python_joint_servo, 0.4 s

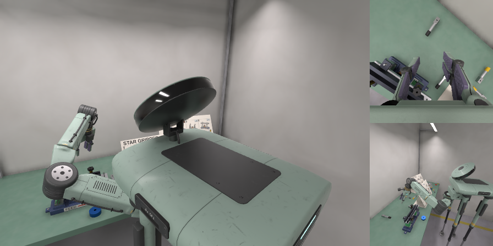R joints -65 112 67 96 -97 -93 121, 772 119 1079, 40 9 -91, 38 -92 8, 53. Torso joints 604. Base. Camera -287 360 1580, 69 -64 -33, -67 -74 3
arm.servo_j([-1.137, 1.954, 1.166, 1.667, -1.686, -1.627, 2.115])
arm.gripper.move(0.053)
torso.move(0.604)
base.move(0.000, 0.000, 0.000)

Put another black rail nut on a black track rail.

arm.servo_j([-0.933, 1.919, 1.186, 1.538, -1.608, -1.630, 2.093])
